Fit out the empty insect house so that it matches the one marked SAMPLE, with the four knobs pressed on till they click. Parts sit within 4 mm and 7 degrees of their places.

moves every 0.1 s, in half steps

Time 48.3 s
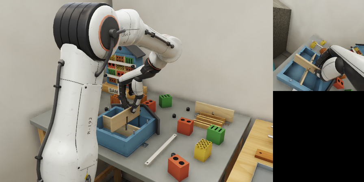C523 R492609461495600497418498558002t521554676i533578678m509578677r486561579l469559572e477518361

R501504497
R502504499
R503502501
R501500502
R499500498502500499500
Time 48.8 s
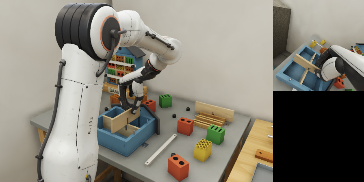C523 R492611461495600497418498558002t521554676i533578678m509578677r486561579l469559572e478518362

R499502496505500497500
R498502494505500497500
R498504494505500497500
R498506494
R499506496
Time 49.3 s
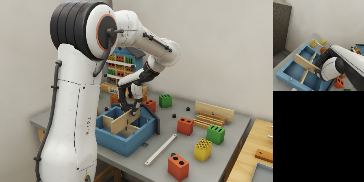C523 R492612461498600500418498558002t521554676i533578678m509578677r486561579l469559572e476517360

Rt502525491m499488495l500501500
hold
hold
hold
R499502498
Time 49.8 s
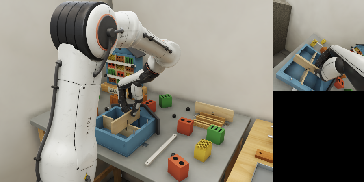C523 R492613461498600501418498558002t521554676i533577678m508578678r486561579l469560572e476517360

R499508498
R499510496
R501510497
R501510497
R501510497
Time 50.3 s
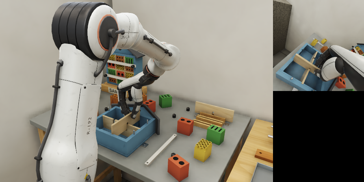C523 R492616461498600500418498558002t520554676i533577678m508578678r486561579l469560572e477517360

R501508497
R499508498
R499508498
R501510497
R499512496
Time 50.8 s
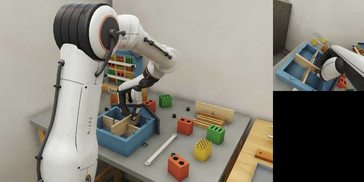C523 R492618461498600501418498558002t520554676i533577678m508577678r486561579l469560572e477518361

R501498497
hold
hold
hold
hold
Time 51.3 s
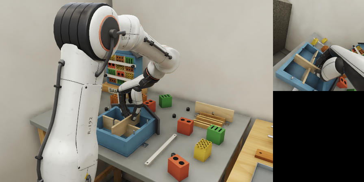C523 R492618461498600500418498558002t520554676i533577678m508578678r486561579l469560572e477518361

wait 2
R499496496
R501496497
R502500499
R502506499
R501508497
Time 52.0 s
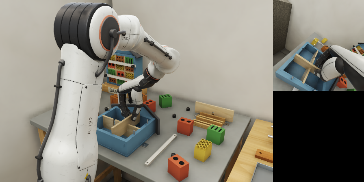C523 R492619461498600500418498558002t520554676i533577678m508577678r486561579l469560572e477518361

R501508497
R501510497
R499510498
R499510498
R501508497
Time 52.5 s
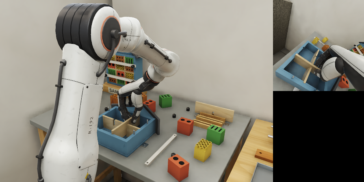C523 R492622461498600500418498558002t520554676i533577678m508577678r486561579l469560572e478518362

R501508497
R501510497
R499510498
R499508498
R501504497
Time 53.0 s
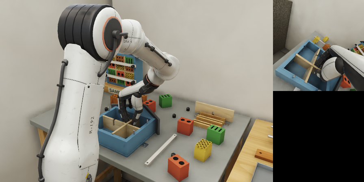C523 R492625461498600500418498558002t520554676i533577678m508577678r486561579l469560572e478519363

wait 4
Rt502517494i499490496m500492496
Rt500504499i500498499m500498499
R501496497t500499500i500501500m500501500
R501492497t500499500i499502500m500501500
R499478498t500498500i499502500m500502500
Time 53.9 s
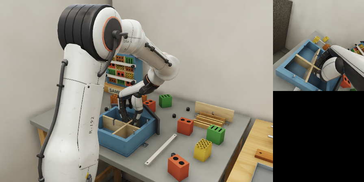C523 R492624461498600501418498558006t521552677i533579678m509579678r486561579l469560572e478518363

R502462499t500498500i499502500m500502500
R517450503500506500500t500494500i500507500m500507500r500499502l500499502
R537448509500516500500t500492500i501509500m500510500r500495505l501496504
R569456516500530500500t501494500i501508500m500508500r500497509l501497508
R596470524500542500500r500499505l501499505
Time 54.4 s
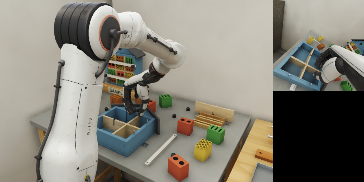C523 R500613463498600501426498568023t521544677i533588678m509589678r486557584l469556576e478518360

R609484530500548500500r500500503l501500503
R615490531501552497500r500500503l501500502
R615494531501552497500
R615496531501552497500r500500503l500500502
R616498533502552496500r500500503l500500502
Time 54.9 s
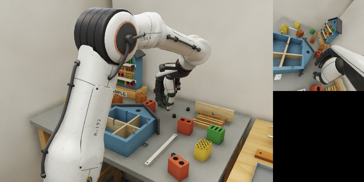C523 R531610472497600500465499594025t521543677i533590678m509590678r486557590l469556581e486521365

R616498533502552496500r500500503l500500502
R616498533502552496500r500500503l500500502
R618500532501550494500
R615500531501550494500l501499501
R613500532501552494500l501499501
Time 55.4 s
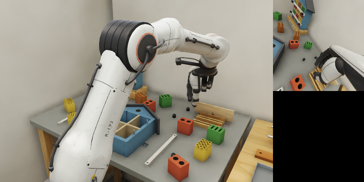C523 R563610481498600500513501599025t521543677i533590678m509590678r486557594l469556584e496528372

R614504534501552494500
R611508532502550496500
R598512528502544496500
R581516523501536494500
R552524516501524494500
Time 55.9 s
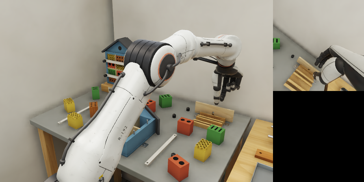C523 R591613488498600500554501584025t521543677i533590678m509590678r486557594l470555584e508541383

R523528506501510494500
R506518501
R500510500
hold
hold
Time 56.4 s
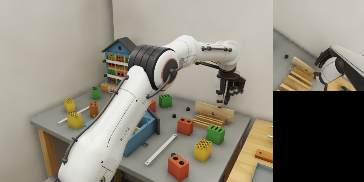C523 R594617489500600500557500582025t521543677i533590678m509590678r486557594l470555584e509543384

hold
hold
hold
R499510498t500506500i500494500m500495500
R497520499
R497530499i500494500m500494500
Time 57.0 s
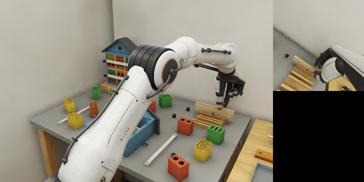C523 R594621490500600500557500582015t521548677i533584678m509585678r486557594l470555584e509543385

R499530498t500505500i500494500m500494500
R498524497t500505500i500494500m500494500
R499514498t500505500i500494500m500494500
R499504498t500505500i500493500m500494500
Rt500502499i500498499m500499499
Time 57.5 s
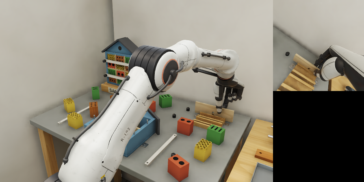C523 R594625490500600500557500582005t521552678i534578679m509578679r486557594l470555584e509544385

Rt501512496i499494497m500496497r500500498l500500498
Rt502523491i497490495m500492495r500500496l501500496
Rt503529489i497486494m499488494r500500496l501501496
Rt503527490r500500496l501501496
Rm499487494r500500496l501501496
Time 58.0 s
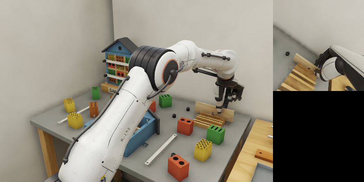C523 R594626490500600500557500582002t522554676i534578678m509578678r486557589l470556580e509544385

Rr500500496
R501494497r500501496l500501497
R499478498r500501496l500501497
R498458497
R488436496500496500500r499501496l500501497
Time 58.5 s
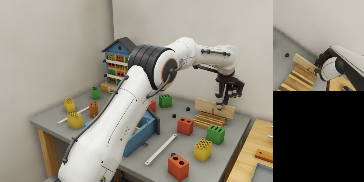C523 R594620490500600500557499582002t522554676i535577678m509578678r486558583l470558575e509543385

R471422493500490500500
R439426488500476500500
R408442482498464501500r500502498l500501499
R392462479499458503500
R388476477499456503500
